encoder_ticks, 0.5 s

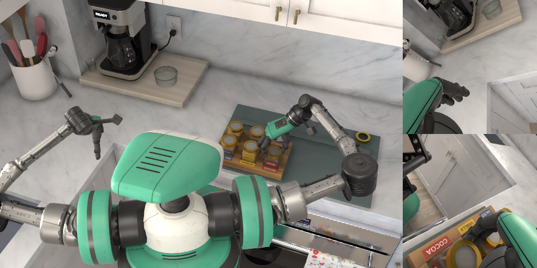R joints -14 101 18 99 137 -79 -83, 404 -362 92, 0 1 -100, 1 100 1, 48, tips 14 15 124, 24 78 125, 7 78 125, -9 40 60, -21 40 54. L joints 111 78 -71 135 85 -91 57, 392 227 222, 0 0 -100, -100 0 0, 96, tips 15 12 123, 21 -106 124, 4 -106 125, -13 -107 122, -28 -104 102. Torso joints 253. Base. Camera -659 -9 1258, 71 -7 -70, -11 -99 -2
1889,3196,2253,3171,3604,1148,1108,48,14,15,124,24,78,125,7,78,125,-9,40,60,-21,40,54,3316,2932,1241,3586,3016,1008,2693,96,15,12,123,21,-106,124,4,-106,125,-13,-107,122,-28,-104,102,253,0,0,2048

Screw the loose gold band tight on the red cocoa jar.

1891,2822,2482,3424,3085,1161,1853,33,16,22,124,23,76,124,6,76,124,-10,42,58,-21,41,52,3319,2933,1244,3584,3018,1005,2691,96,15,12,123,21,-106,124,4,-106,125,-13,-107,122,-28,-104,102,251,0,0,2048
